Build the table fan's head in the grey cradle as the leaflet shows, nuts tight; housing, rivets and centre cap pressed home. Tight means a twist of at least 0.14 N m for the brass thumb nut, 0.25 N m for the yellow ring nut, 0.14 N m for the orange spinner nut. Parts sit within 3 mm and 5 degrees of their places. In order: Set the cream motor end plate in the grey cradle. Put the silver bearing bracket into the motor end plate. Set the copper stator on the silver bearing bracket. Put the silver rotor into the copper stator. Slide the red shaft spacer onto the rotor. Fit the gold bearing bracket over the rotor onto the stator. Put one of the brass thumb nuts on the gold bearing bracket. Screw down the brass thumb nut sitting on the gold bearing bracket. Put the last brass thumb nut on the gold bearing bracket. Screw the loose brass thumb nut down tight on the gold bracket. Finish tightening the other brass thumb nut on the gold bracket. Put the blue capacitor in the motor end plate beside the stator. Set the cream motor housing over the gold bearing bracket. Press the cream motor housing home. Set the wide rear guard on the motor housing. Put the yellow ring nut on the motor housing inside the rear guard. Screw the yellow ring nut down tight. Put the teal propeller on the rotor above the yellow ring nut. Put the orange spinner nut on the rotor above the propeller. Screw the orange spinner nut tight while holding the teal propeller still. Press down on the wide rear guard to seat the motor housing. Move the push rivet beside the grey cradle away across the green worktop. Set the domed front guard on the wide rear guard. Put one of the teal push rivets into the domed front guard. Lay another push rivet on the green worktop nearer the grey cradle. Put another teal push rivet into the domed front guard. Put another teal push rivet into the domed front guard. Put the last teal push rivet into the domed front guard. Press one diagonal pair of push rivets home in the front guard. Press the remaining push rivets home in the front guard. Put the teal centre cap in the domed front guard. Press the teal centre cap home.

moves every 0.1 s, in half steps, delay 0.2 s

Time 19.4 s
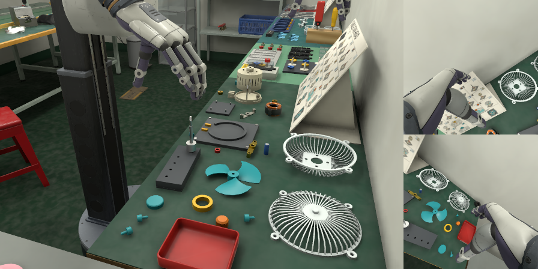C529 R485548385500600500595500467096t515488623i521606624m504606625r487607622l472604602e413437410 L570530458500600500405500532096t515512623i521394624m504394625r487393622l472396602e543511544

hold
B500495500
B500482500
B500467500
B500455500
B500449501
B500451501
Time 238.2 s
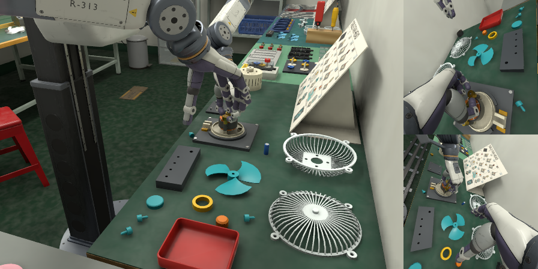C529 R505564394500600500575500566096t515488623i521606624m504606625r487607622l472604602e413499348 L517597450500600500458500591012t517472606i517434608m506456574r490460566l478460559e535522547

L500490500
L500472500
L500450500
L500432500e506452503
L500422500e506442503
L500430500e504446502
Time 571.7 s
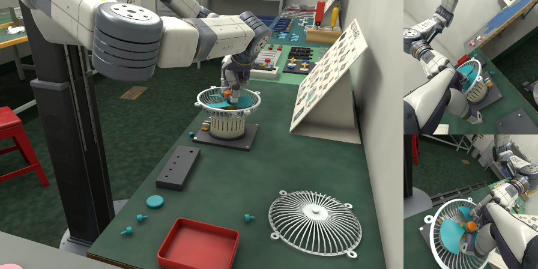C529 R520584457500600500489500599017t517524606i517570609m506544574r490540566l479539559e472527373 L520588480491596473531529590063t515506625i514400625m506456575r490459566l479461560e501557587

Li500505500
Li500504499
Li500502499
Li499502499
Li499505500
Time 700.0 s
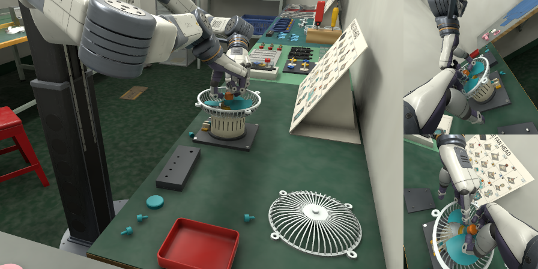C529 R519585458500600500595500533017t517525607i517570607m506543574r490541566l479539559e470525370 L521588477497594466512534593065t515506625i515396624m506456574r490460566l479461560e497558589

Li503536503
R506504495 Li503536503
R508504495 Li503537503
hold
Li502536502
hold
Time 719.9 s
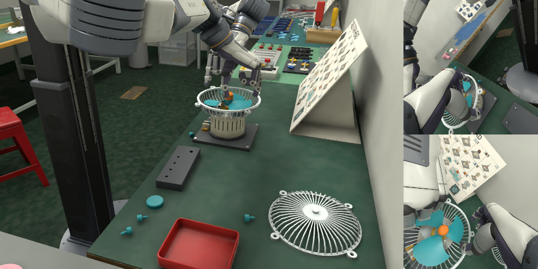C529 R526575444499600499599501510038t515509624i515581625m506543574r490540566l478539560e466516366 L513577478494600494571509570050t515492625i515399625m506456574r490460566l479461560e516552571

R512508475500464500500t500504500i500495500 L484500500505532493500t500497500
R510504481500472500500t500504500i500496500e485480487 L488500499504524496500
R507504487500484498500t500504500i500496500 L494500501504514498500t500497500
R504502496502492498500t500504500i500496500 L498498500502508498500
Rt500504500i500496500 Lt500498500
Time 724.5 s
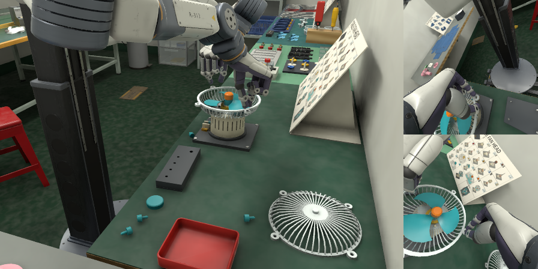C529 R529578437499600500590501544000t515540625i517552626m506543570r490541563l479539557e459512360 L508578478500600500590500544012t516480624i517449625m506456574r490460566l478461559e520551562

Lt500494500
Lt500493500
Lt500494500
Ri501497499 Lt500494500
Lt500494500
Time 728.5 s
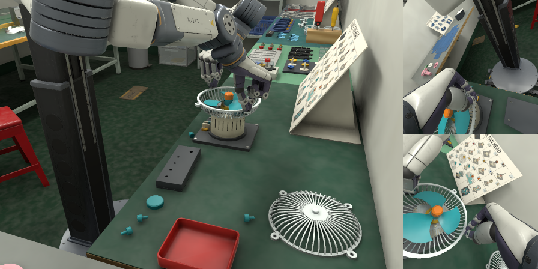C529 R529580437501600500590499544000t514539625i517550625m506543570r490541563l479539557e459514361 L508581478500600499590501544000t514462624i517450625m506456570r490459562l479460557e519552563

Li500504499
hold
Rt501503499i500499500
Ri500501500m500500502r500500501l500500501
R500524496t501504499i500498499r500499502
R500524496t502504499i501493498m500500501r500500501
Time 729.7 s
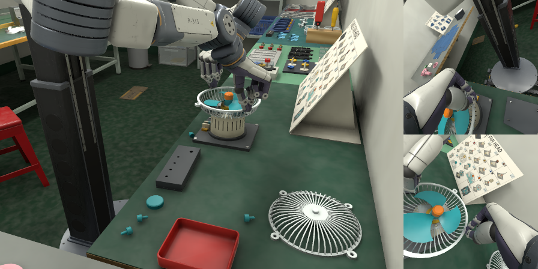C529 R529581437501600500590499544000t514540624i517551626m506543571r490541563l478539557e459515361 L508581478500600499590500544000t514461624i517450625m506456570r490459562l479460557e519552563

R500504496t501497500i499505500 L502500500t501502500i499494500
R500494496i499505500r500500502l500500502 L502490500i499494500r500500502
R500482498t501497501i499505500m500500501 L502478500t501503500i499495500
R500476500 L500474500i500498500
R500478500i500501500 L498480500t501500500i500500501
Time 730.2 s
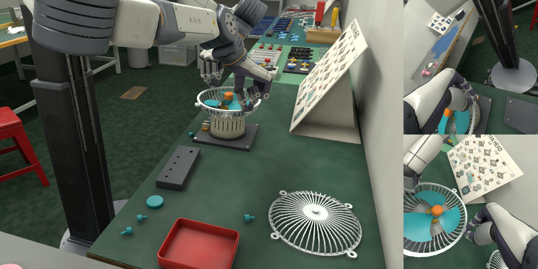C529 R529580436499600500590501544000t515538624i516556625m506543574r490540565l478539559e459514360 L508579478499600500590501544000t515462624i516444625m506456574r490460565l478461559e519552563

R500488500 L500488500
Rt500501500i500499501 Li500501500
Ri500499500
R500500500i500499500
hold
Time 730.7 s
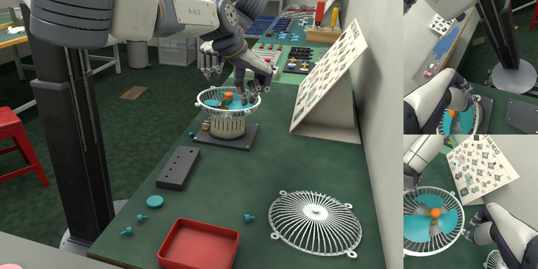C529 R529576436499600500590501544000t515537625i516557626m506543574r490540566l479539559e459512360 L508576478499600500590501544000t515463624i516444626m506456574r490460566l478461559e521550562

Lt499505500i499495500
L496498498498500498500
L492494497491500495500t500504500
L483492496483500492500
L475494494475500488500
L467498491470500485500
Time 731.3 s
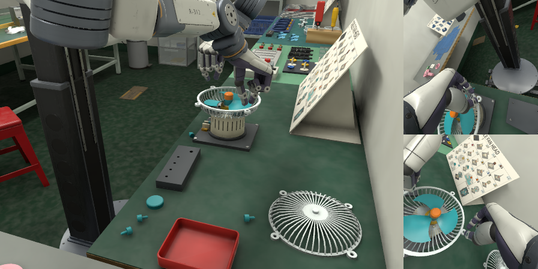C529 R529576436499600500590501544000t515538625i516556626m506543574r490540566l479539559e459512360 L508575478501600498590500544004t515467624i516440625m506456574r490460566l478461559e520550563

L467502489466498483500
L465504489464498483500
L465506489464500483500
L465508489466500483500
L465512489466500483500
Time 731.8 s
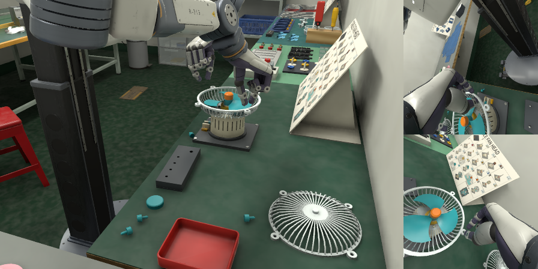C529 R529576436499600500590501544000t515538625i516556626m506543574r490540566l479539559e459512360 L501574475514595472589500545004t515467624i515439625m506456574r490460566l478461559e514554572

L465516489464500483500
L465520487464500483500
L465528487464500483500
L465538487466500483500
L471552487470500485500
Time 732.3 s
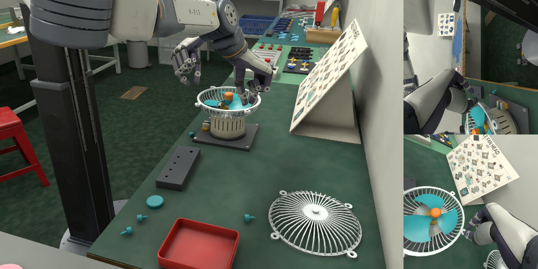C529 R529576436499600500590501544000t515538625i516556626m506543574r490540566l479539559e459512360 L492577470528579445589500545004t515467624i515439625m506456574r490460566l478461559e501560583

L477564486475500486500
L490568483483500492500
L500566480491500495500
L506562479496500498500
L508554481
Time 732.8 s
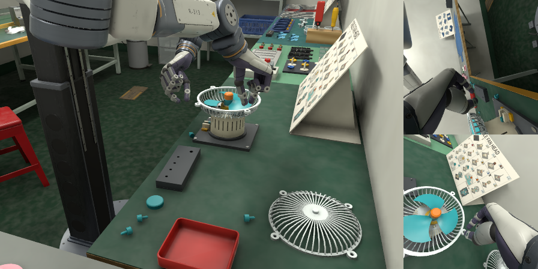C529 R529576436499600500590501544000t515538625i516556626m506543574r490540566l479539559e459512360 L486590466536560429589500545004t515467624i515439625m506456574r490460566l478461559e487564590

L507540485
L505526489
L502514496
hold
hold
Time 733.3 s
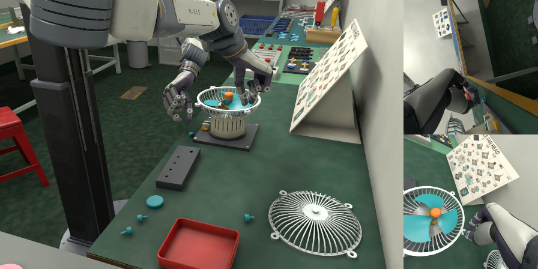C529 R529576436499600500590501544000t515538625i516556626m506543574r490540566l479539559e459512360 L488602462537558428589500545004t515467624i515439625m506456574r490460566l478461559e486568586

L504506498
L507512493
L511520489
L513524487
L511524489
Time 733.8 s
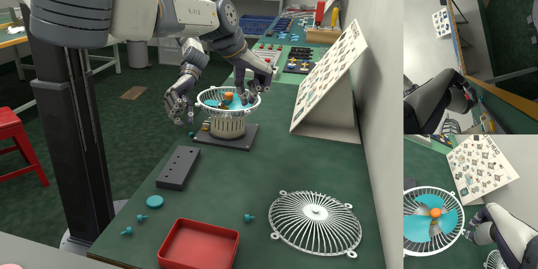C529 R529576436499600500590501544000t515538625i516556626m506543574r490540566l479539559e459512360 L489604461537559428589500545004t515467624i515439625m506456574r490460566l478461559e486568586

L509520491
L505516491
L503514492
hold
L502504498
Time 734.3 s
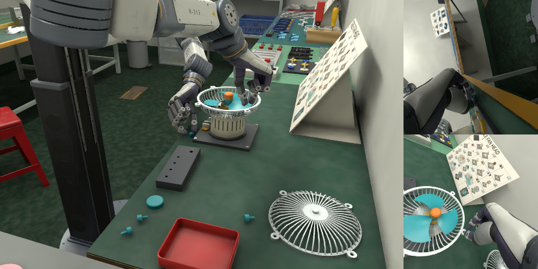C529 R529576436499600500590501544000t515538625i516556626m506543574r490540566l479539559e459512360 L491609458536559428589500545004t515467624i515439625m506456574r490460566l478461559e487570582

hold
Lt500495500i501505500
hold
hold
Lt500496500i501507500
L502502500502500500500t500496500
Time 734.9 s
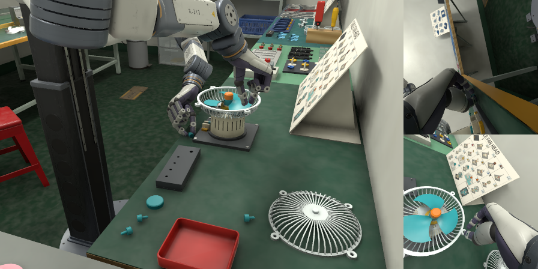C529 R529576436499600500590501544000t515538625i516556626m506543574r490540566l479539559e459512360 L491610457537558428589500545000t515463624i516441626m506456574r490460566l478461559e487571582

Lt500496500i501507499
Lt500498499i501507498
Lt501495498i502510497m500500498r500500498l501500498
Lm500500497r500500497
Lt501492498i502509497m500500497l501500497
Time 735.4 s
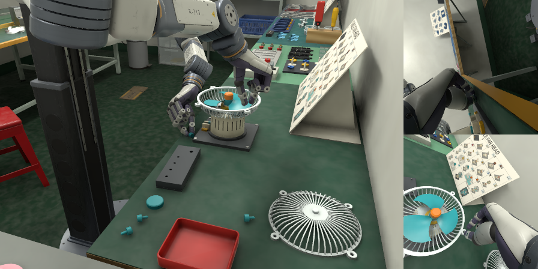C529 R529576436499600500590501544000t515538625i516556626m506543574r490540566l479539559e459512360 L491610457536559428589500545000t515461625i516445627m506456574r490460566l478461559e487571581

Lm500500497r500500497
Li501509497m500500497r500500497l500500498
hold
Lt500494498m500500497r499499498l500499498
L502500502
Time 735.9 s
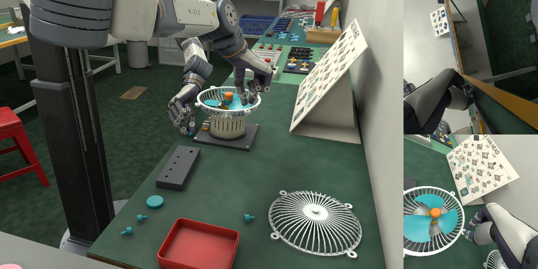C529 R529576436499600500590501544000t515538625i516556626m506543574r490540566l479539559e459512360 L491610457536559428589500545000t515461625i516445626m506456569r491460561l479461556e488571581

L502498502
L500496500
L500492500t501495498i501507498
L498488504
L499484506m500500501
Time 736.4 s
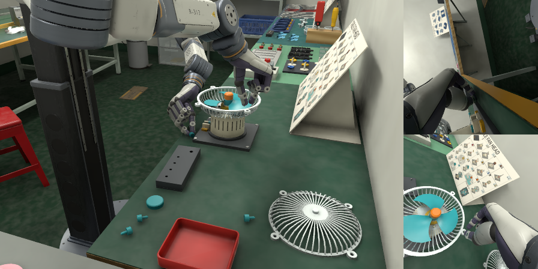C529 R529576436499600500590501544000t515538625i516556626m506543574r490540566l479539559e459512360 L491609458537559428589500545000t515461625i516446626m506456567r490459560l479460554e488570582

L497484508t501494498
L499486508
hold
hold
hold
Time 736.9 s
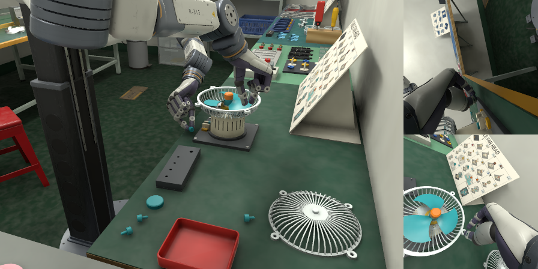C529 R529576436499600500590501544000t515538625i516556626m506543574r490540566l479539559e459512360 L491606459537559428589500545000t515462624i516446626m506456568r490459560l479460554e488569583

L503498510e495496509
L506494522
L510492541500498500500
L516488557502496500500
L521486568502494500500
L523484572502494500500
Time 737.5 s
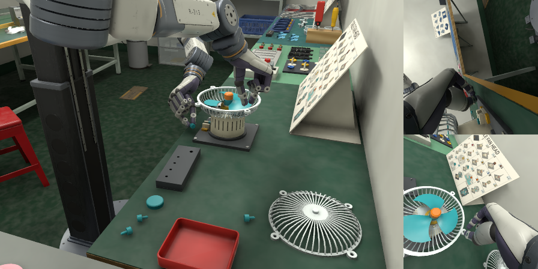C529 R529576436499600500590501544000t515538625i516556626m506543574r490540566l479539559e459512360 L492604463537559428589499545000t515462624i516446626m506456568r490459560l479460554e487566587

L525486574502494500500
L527486574502494500500
L535490571502494500500
L545492568502494500500
L555496567502494500500
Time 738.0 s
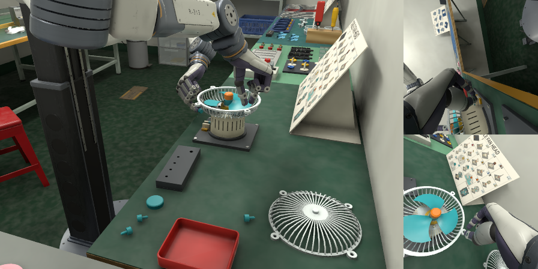C529 R529576436499600500590501544000t515538625i516556626m506543574r490540566l479539559e459512360 L498601482541560432587498550000t515462624i516446626m506456568r490459560l479460554e487550603

L559498567502494500500
L559500565502494500500
L560500562502492500500
L564502554502492500500
L569506545502494500500
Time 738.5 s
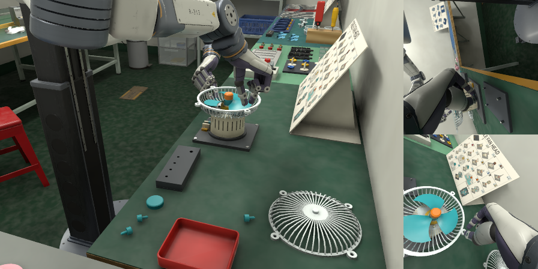C529 R529576436499600500590501544000t515538625i516556626m506543574r490540566l479539559e459512360 L511600500544562435584497554000t515462624i516446626m506456568r490459560l479460554e484536612

L577508531502494500500
L583512522502494500500
L586514516504494500500
L582516514504494500500
L569518511502494500500
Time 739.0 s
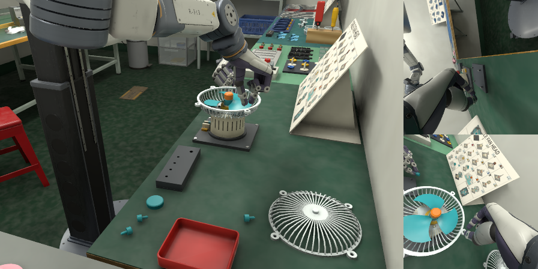C529 R529576436499600500590501544000t515538625i516556626m506543574r490540566l479539559e459512360 L530601510548562438581497559000t515462624i516446626m506456568r490459560l479460554e485535612

L553520509
L531518505e511512487
L512516503502498500500
hold
hold
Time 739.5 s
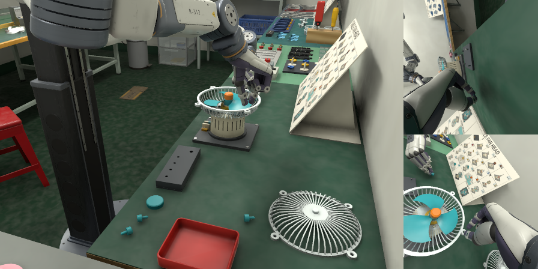C529 R529576436499600500590501544000t515538625i516556626m506543574r490540566l479539559e459512360 L545605513550563441579496562000t515462624i516446626m506456568r490459560l479460554e488542607

hold
hold
L500502500
L500506500500500498500
L500508500
L500510500
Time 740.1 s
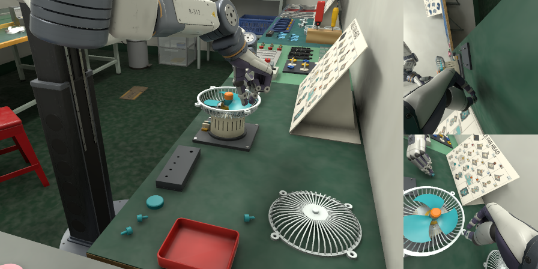C529 R529576436499600500590501544000t515538625i516556626m506543574r490540566l479539559e459512360 L546607513550564442578495562000t515462624i516446626m506456568r490459560l479460554e489542607

L500510500
L500510500
L500506500
L500504500
L500500500
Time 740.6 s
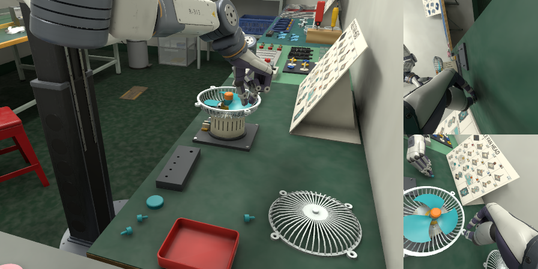C529 R529576436499600500590501544000t515538625i516556626m506543574r490540566l479539559e459512360 L546609513551563441578495562000t515462624i516446626m506456568r490459560l479460554e488544606

hold
hold
hold
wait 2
Lt502495499i501504499r500500501
Lt500498500i500501500r500500501
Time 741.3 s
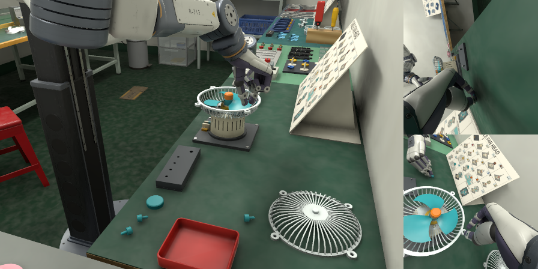C529 R529576436499600500590501544000t515538625i516556626m506543574r490540566l479539559e459512360 L546609513551563441578495562000t515462624i516446626m506456568r490459560l479460554e488544606

Lt500501500i500499500r500500499
Lt500503500i500497500r500500499
Lt500505500i500495500
Lt500507499i499489499m500500503r500500502l500500502
Lt500506499i498487498m500501505r500501504l500501503
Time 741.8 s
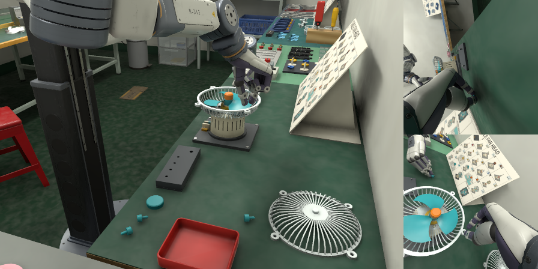C529 R529576436499600500590501544000t515538625i516556626m506543574r490540566l479539559e459512360 L546609513551563442578495562000t515464625i516446626m506456568r490459560l479460554e488544606

Lt500501500i498487497r500501504l501502503
Li499494499m500500502r500500504l501501503
Li500502501m500500502r500500502
Li500505501r500500502
Ll500499501
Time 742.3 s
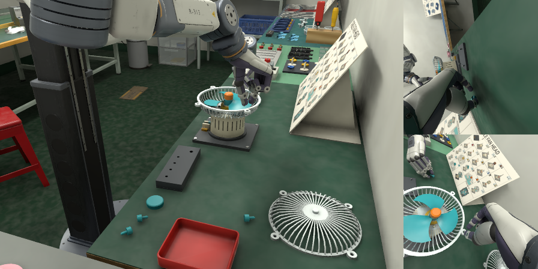C529 R529576436499600500590501544000t515538625i516556626m506543574r490540566l479539559e459512360 L546609513551563442578495562009t515469624i515433624m506457573r490460564l479462558e488544606

Li500503500
Ll500500501
hold
L500496500
L500488500
L500470500
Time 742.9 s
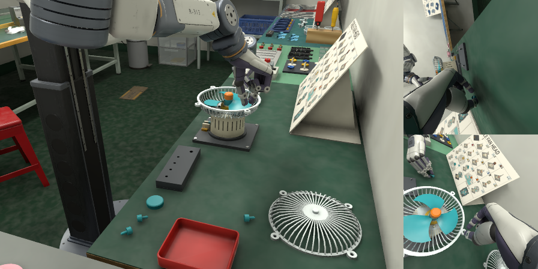C529 R529576436499600500590501544000t515538625i516556626m506543574r490540566l479539559e459512360 L546609513551563441578495562005t515468625i515438625m506457574r490460566l479461560e488544606

L500456500
L500456500
L500466500
L500480500
hold
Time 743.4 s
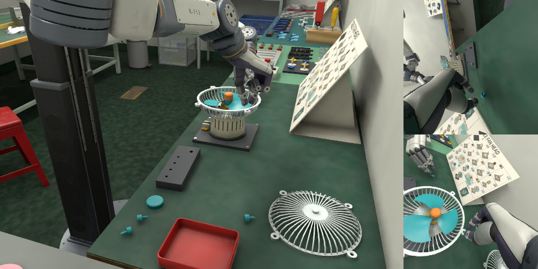C529 R529576436499600500590501544000t515538625i516556626m506543574r490540566l479539559e459512360 L546601513551563442578495562005t515468625i515438625m506457574r490460566l479461560e489539608

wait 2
Rt500498500i500503501
Rt500488502i499515503
Rt499471502i498532502
Rt500458499i499541498
Rt500461496i500535495
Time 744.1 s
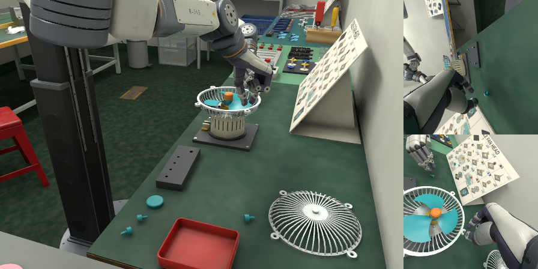C529 R529576436499600500590501544002t515535625i516561627m506543574r490540566l479539559e459512360 L546599513551563441578495562005t515468625i515438625m506457574r490460566l479461560e489538609

Rt501475496
hold
hold
hold
hold
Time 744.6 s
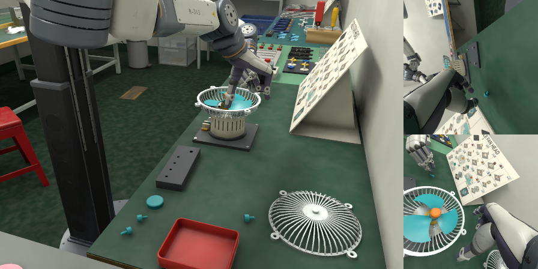C529 R529576436499600500590501544072t515488623i515605624m506543574r490540566l479539559e459512360 L546599513551563442578495562005t515468625i515438625m506457574r490460566l479461560e489538609

R505504485500496500500t500509502i500484502 L500496500502496502500
R511508469500494500500t500512501i500482498 L500490500505492506500
R522516442500488500500t500514501i500484496 L500480498509484509500
R530524421500482500500t500510497i501487484 L500472496513476513500
R537528404500478500500t500510492i501489485 L500466498516472517500
R538528398500478500500t500512484i501490488 L500464498514472519500
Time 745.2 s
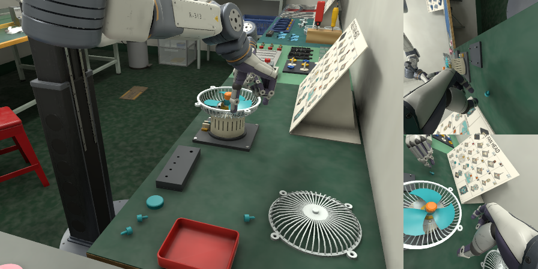C529 R531578431499600500588501548051t515499625i515587622m506543574r490540566l479539559e456511359 L546598513552567447575496567005t515468625i515438625m506457574r490460566l479461560e489536610

R540528396500478500500t500510485i501490496 L502464500514470519500
R538528400500476498500t501511489i502489499 L502466500512470519500
R538528400500476498500t501511495i500495500 L502466500512470521500
R538530400500476500500t501510498i500495500 L502466500510470521500
R540530400500476500500t500503500i500499500 L502466500510468523500
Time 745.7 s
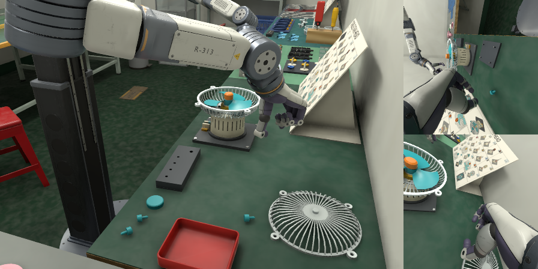C529 R541585405499600500577501564026t516516608i517570607m506543574r490540566l479539559e452514357 L546589514551580469556496583005t515468625i515438625m506457574r490460566l479461560e492528611

R540530400500476500500t499497500m500500498r500500499l500500499 L502466500508470523500
R537526406500478500500t500501500i500499500m500501500r500499500l501500500 L504468500508470521500
R534524412500480498500t501503500m500500501 L504470500506472522500
R525520431498486498500m500500501r500500501l500500501 L502468500504472522500
R517514450498490500500t501504500i500499500 L502468502504472524500
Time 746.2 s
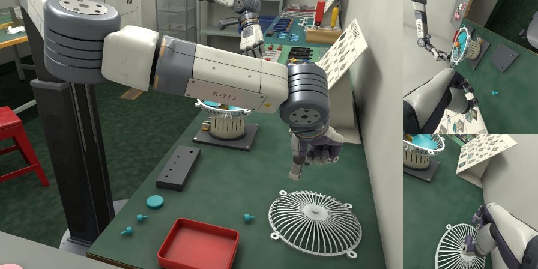C529 R551592380499600501562500578018t516522606i517566607m506543573r490540565l479539559e461524364 L546581515540591489533497594005t515468625i515438625m506457574r490460566l479461560e494526610

R509508471t500501500i500498500m500500499r500501499l500500499 L504466502502470524500
R505502487498498500500t500501500i500499500m499500500r499500500l501500500 L504468502500470524500
Ri500498500m500500499r500500499l500500499 L504466502500470524500
R500500500t500502500i500501500m500500501r500500501l500500501 L504466502500470524500
L504468502498472522500
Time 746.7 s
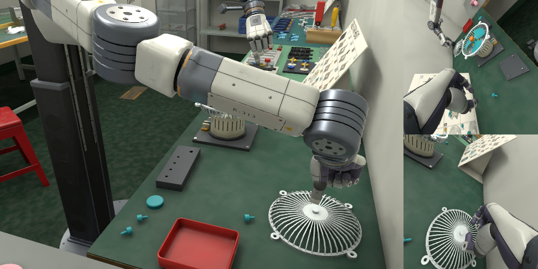C529 R555595369500600501556500583012t517527606i518565608m506543574r490540566l479539559e472527373 L546573515522598499508499600005t515468625i515438625m506457574r490460566l479461560e497526609

Ri500501500 L504472504496472520500e506488497
L502478504498478516500e504488500
L502484502499486512500e502494502
L500492500499492506500e502496500
hold
